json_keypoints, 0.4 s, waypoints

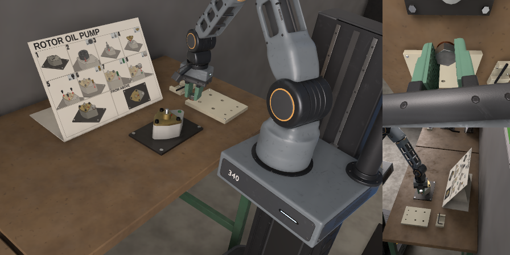R -7 -408 108, 0 -1 -100, 36 -93 1, 23. Base. Camera 832 405 737, -61 -58 -55, -74 66 11
{"arm": {"points": [-6.7, -407.0, 228.1, -14.7, -388.3, 107.9, 0.6, -428.1, 108.3]}, "base": [0.0, 0.0, 0.000]}

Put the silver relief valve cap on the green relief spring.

{"arm": {"points": [48.5, -403.2, 214.1, 40.8, -398.1, 94.0, 57.3, -409.4, 94.1]}, "base": [-0.1, 0.0, 0.000]}
